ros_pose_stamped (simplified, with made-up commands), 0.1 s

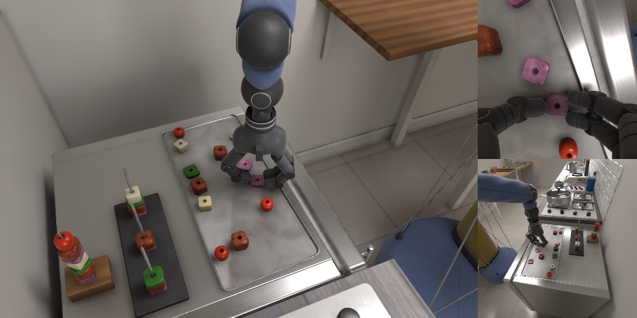R 765 -153 862, 0 0 -100, -93 36 0, 25, tips 0 -26 158, 15 22 160, -15 22 160. Camera 971 361 1548, -20 -64 -74, -95 31 -1
pose: {position: {x: 0.7650, y: -0.1533, z: 0.8623}, orientation: {x: -0.567, y: 0.824, z: -0.001, w: 0.002}}
gripper: {position: 0.0250}
thumb: {thumb_x: 0.0000, thumb_y: -0.0255, thumb_z: 0.1582}
index: {index_x: 0.0152, index_y: 0.0218, index_z: 0.1601}
middle: {middle_x: -0.0152, middle_y: 0.0222, middle_z: 0.1600}

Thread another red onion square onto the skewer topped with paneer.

pose: {position: {x: 0.7650, y: -0.1534, z: 0.8621}, orientation: {x: -0.567, y: 0.824, z: -0.001, w: 0.002}}
gripper: {position: 0.0085}
thumb: {thumb_x: 0.0000, thumb_y: -0.0223, thumb_z: 0.1574}
index: {index_x: 0.0152, index_y: 0.0188, index_z: 0.1591}
middle: {middle_x: -0.0152, middle_y: 0.0182, middle_z: 0.1590}
